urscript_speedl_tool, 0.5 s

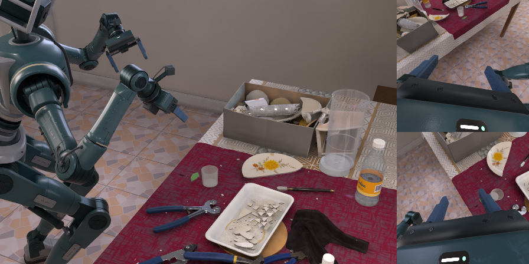R -75 712 1276, 48 77 42, 69 -4 -72, 72. L -261 725 1703, 43 54 -72, -90 32 -30, 110. Camera 912, 0 52 85, 100 0 0

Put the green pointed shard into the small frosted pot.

speedl(in_tool([-0.126, 0.097, 0.155, 0.40, -0.24, -0.43]), a=5) # right
rq_move(155) # right
speedl(in_tool([0.000, 0.000, 0.000, 0.00, 0.00, 0.00]), a=5) # left
rq_move(0) # left
